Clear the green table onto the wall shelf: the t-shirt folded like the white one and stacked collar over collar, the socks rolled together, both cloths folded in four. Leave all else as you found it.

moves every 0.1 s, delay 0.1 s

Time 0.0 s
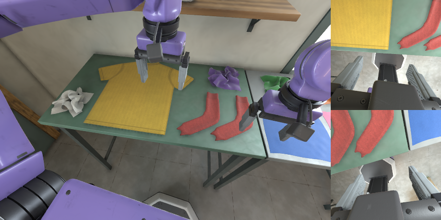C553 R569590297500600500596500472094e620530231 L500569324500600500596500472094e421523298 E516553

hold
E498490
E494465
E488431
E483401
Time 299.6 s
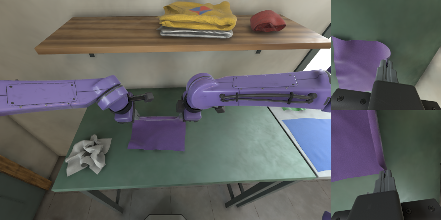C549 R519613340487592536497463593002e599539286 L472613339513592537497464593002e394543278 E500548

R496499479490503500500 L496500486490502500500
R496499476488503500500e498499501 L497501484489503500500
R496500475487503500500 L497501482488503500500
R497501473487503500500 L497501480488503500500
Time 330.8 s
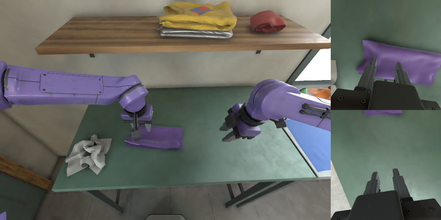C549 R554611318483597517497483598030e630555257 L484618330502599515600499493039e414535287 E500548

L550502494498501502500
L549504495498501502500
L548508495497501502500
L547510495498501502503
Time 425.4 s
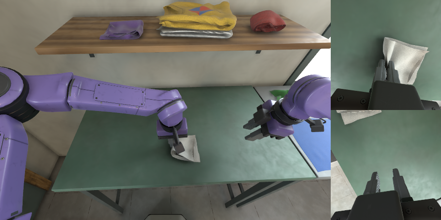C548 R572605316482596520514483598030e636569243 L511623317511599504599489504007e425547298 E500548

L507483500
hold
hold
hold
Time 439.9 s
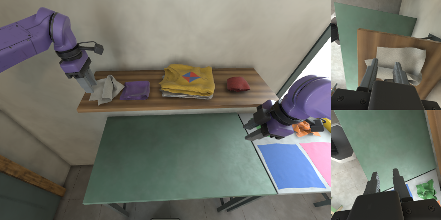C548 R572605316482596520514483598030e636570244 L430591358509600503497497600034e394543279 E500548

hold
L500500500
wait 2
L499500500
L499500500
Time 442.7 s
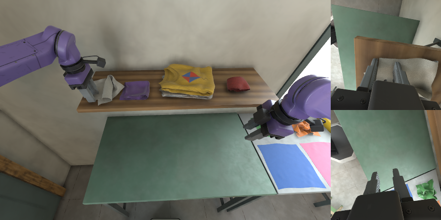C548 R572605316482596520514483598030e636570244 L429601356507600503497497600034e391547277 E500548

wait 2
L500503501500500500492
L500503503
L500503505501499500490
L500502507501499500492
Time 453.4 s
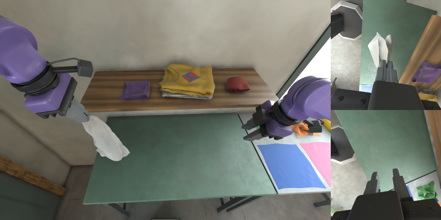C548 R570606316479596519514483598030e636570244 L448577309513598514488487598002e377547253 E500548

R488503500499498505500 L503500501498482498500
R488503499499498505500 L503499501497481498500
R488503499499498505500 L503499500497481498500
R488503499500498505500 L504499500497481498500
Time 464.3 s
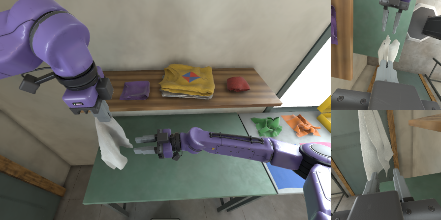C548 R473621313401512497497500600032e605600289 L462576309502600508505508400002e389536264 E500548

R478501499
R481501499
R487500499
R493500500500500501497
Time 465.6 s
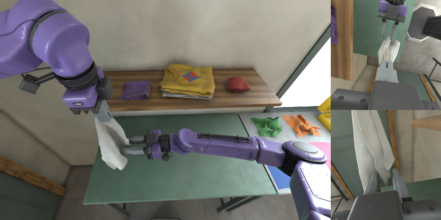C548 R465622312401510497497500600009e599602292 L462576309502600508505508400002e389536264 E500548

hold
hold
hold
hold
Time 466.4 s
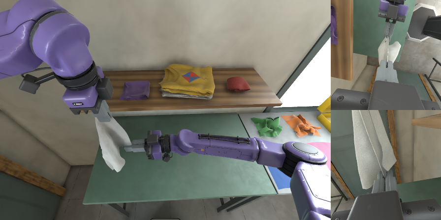C549 R465623312401510497497500600006e599603291 L462576309502600508505508400002e389536264 E500548

hold
hold
hold
R500500500
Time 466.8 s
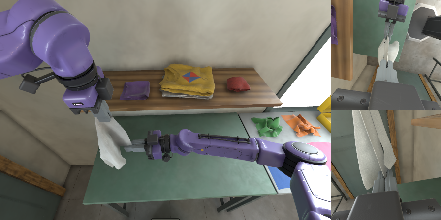C549 R465623312401510497497500600006e599603291 L462576309502600508505508400002e389536264 E500548

hold
hold
hold
hold
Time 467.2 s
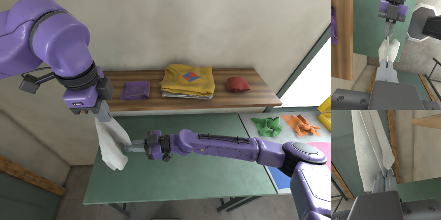C549 R465623312401510497497500600006e599603291 L462576309502600508505508400002e389536264 E500548

hold
hold
hold
hold
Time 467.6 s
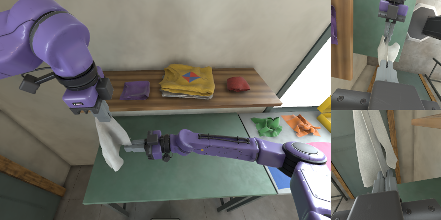C548 R465623312401510497497500600006e599603291 L462576309502600508505508400002e389536264 E500548

hold
hold
hold
hold
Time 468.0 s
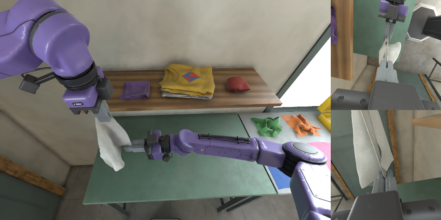C548 R465623312401510497497500600006e599603291 L462576309502600508505508400002e389536264 E500548

hold
hold
hold
hold
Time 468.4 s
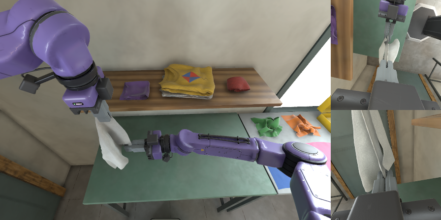C548 R465623312401510497497500600006e599603291 L462576309502600508505508400002e389536264 E500548

hold
hold
hold
hold
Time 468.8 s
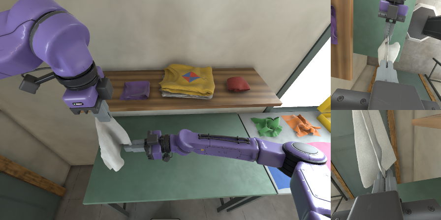C548 R465623312401510497497500600006e599603291 L462576309502600508505508400002e389536264 E500548

hold
hold
hold
hold
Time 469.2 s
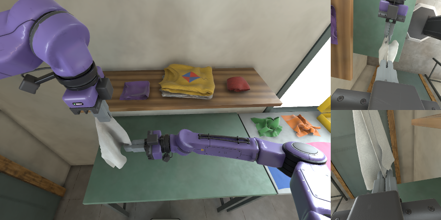C548 R465623312401510497497500600006e599603291 L462576309502600508505508400002e389536264 E500548

hold
hold
hold
hold
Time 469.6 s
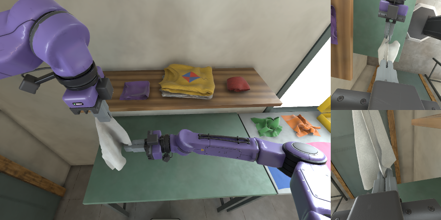C548 R465623312401510497497500600006e599603291 L462576309502600508505508400002e389536264 E500548

hold
hold
hold
hold
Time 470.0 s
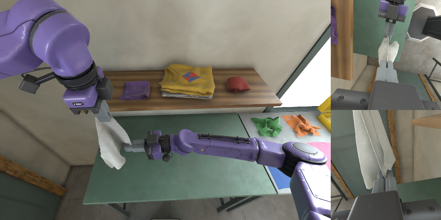C548 R465623312401510497497500600006e599603291 L462576309502600508505508400002e389536264 E500548

hold
hold
hold
hold
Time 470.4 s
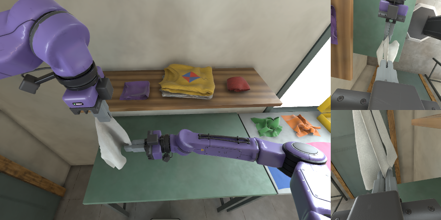C549 R465623312401510497497500600006e599603291 L462576309502600508505508400002e389536264 E500548

hold
hold
hold
hold
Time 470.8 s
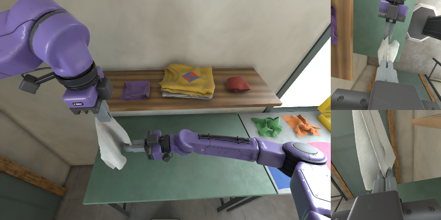C548 R465623312401510497497500600006e599603291 L462576309502600508505508400002e389536264 E500548

hold
hold
hold
hold
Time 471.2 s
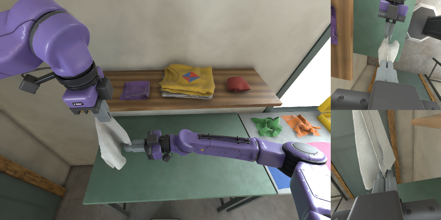C548 R465623312401510497497500600006e599603291 L462576309502600508505508400002e389536264 E500548

hold
hold
hold
hold
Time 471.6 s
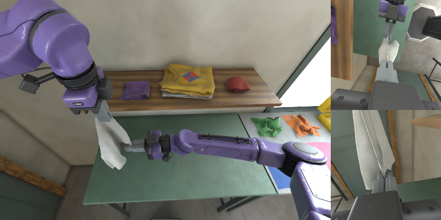C548 R465623312401510497497500600006e599603291 L462576309502600508505508400002e389536264 E500548

hold
hold
hold
hold
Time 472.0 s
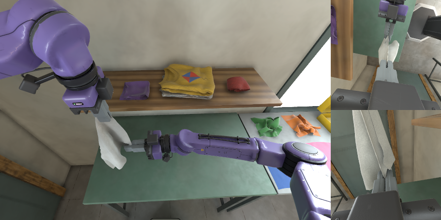C548 R465623312401510497497500600006e599603291 L462576309502600508505508400002e389536264 E500548

hold
hold
hold
hold
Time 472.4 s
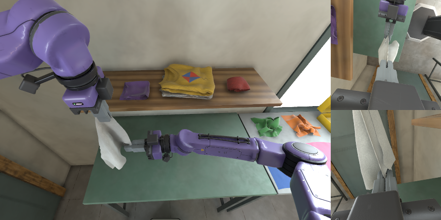C548 R465623312401510497497500600006e599603291 L462576309502600508505508400002e389536264 E500548

hold
hold
hold
hold
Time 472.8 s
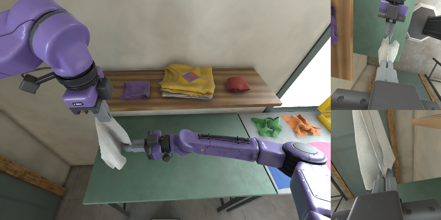C548 R465623312401510497497500600006e599603291 L462576309502600508505508400002e389536264 E500548

hold
hold
hold
hold
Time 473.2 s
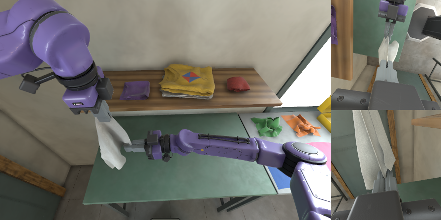C548 R465623312401510497497500600006e599603291 L462576309502600508505508400002e389536264 E500548

hold
hold
hold
hold
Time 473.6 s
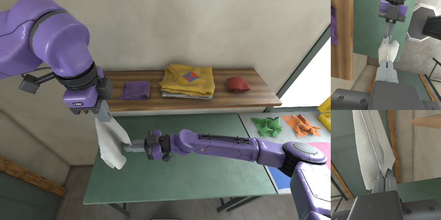C548 R465623312401510497497500600006e599603291 L462576309502600508505508400002e389536264 E500548

hold
hold
hold
hold
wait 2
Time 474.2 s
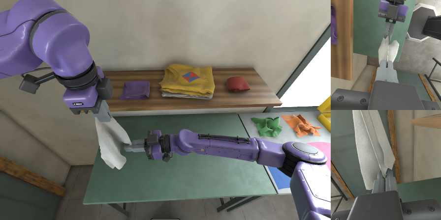C548 R465623312401510497497500600006e599603291 L462576309502600508505508400002e389536264 E500548

hold
hold
hold
hold
hold
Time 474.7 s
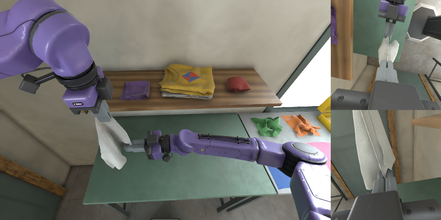C548 R465623312401510497497500600006e599603291 L462576309502600508505508400002e389536264 E500548

hold
hold
hold
hold
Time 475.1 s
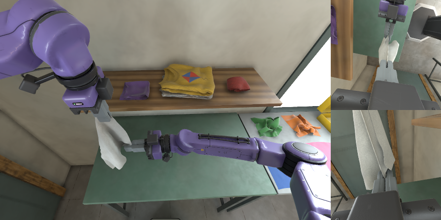C548 R465623312401510497497500600006e599603291 L462576309502600508505508400002e389536264 E500548

hold
hold
hold
hold
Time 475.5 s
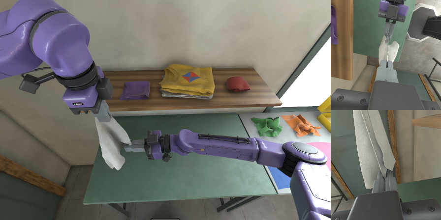C548 R465623312401510497497500600006e599603291 L462576309502600508505508400002e389536264 E500548

hold
hold
hold
hold
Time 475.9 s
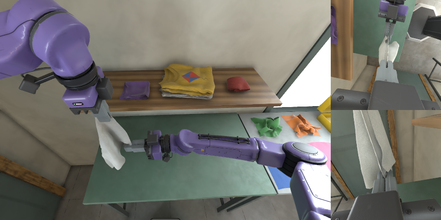C548 R465623312401510497497500600006e599603291 L462576309502600508505508400002e389536264 E500548

hold
hold
hold
R503501500500500498500 L500501501500500499500
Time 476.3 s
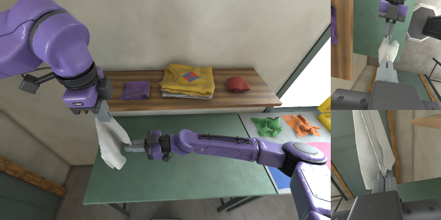C548 R465623312401510497497500600006e599603291 L462576309502600508505508400002e389536264 E500548

R507502500501500496500 L501503501500500497500
R511504499501500493500 L501506502500501495500
R514505499502500491500 L501508502500501493500
R517506498502500489500 L501510503500501492500
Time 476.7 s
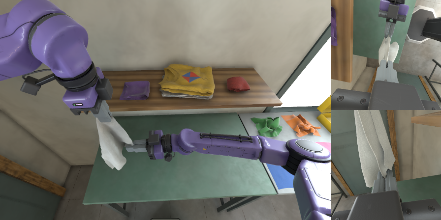C548 R468624312401516497497499600006e601598292 L462578309506600508504508400002e387538264 E500548

R520507499502500487500 L501512503499501490500
R522507499502500486500 L502513503499501490500
R523507499502500485500 L502514502499501489500
R523507499503500485500 L503514502499501489500
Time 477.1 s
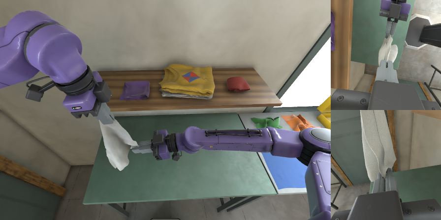C548 R474626312404530498497497600006e604584294 L463582310516598507504507400002e383543264 E500548

R523507499503500485500 L503515501499501489500
R523506500503501485500 L503515501500501489500
R523506500502501485500 L502516501500501489500
R523505500502501485500 L503516500500501489500
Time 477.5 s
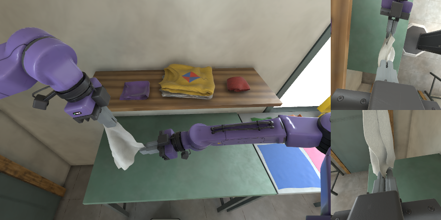C549 R481628311410544500497495600006e605568294 L464586311528596507504506400002e379549262 E500548

R523506500502501485500 L503517500499501490500
R523506500502501485500 L503517500500501490500
R524506500502501486500 L504518499500500490500
R524505500502501486500 L504518499500500489500
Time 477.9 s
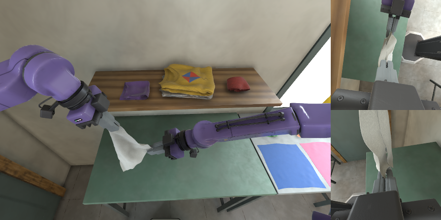C548 R488629311417556501497493600006e603557292 L465591311537593506503505400002e377553260 E500548

R524505500502501485500 L504519498500500489500
R523505500502501485500 L504519499500500490500
R523505500501501485500 L504519498500500490500
R522504500501501485500 L505519499499500490500
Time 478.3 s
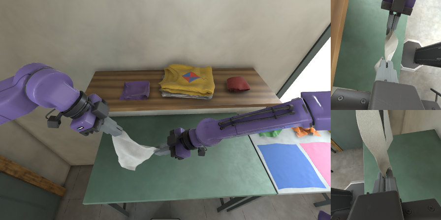C548 R496631312428569504497491600006e598541288 L466598310548587506504505400002e374560256 E500548

R522503500502501485500 L505519499500501490500
R522502500502501485500 L506520499500501490500
R521501500502501485500 L505520498500501489500
R521500500502502485500 L506520498500500489500
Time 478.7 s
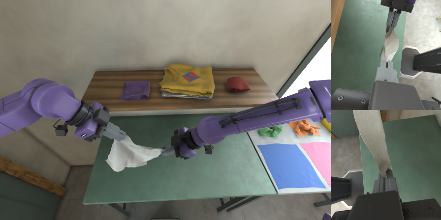C548 R503632312439579506497490599006e591530284 L468604310557582505503504400002e372565254 E500548

R520500500502502485500 L506520498500500489500
R520500500502502486500 L507520498500500490500
R520500499502502486500 L507520499500501490500
R520500499503502486500 L508520499500501490500
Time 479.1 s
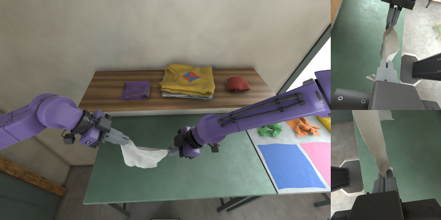C548 R509632312452587509497488599006e583521278 L470610310566575505503503400002e371569251 E500548

R519499499503502485500 L509521499500501490500
R519499499503502485500 L509521498500500490500
R518499499502502485500 L509521498500500490500
R518498499502502486500 L509522498500500490500
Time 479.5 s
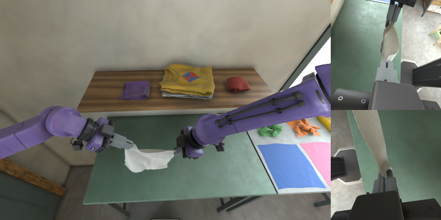C548 R515632311466593513497486599006e572514272 L473617309574567504502503400002e370572251 E500548

R518498499502502486500 L510522498500501490500
R516497499502502487500 L510521498500501490500
R515498499502502488500 L510519498500501491500
R512497499502501490500 L508515498500500493500
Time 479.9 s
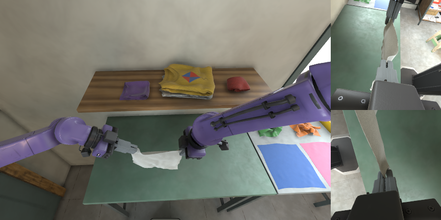C548 R519631311479597515497484599006e565510267 L475623309580560503501503400002e370573251 E500548

R509498499501501492500 L506512499500500494500
R506498499501501495500 L504508499
hold
hold
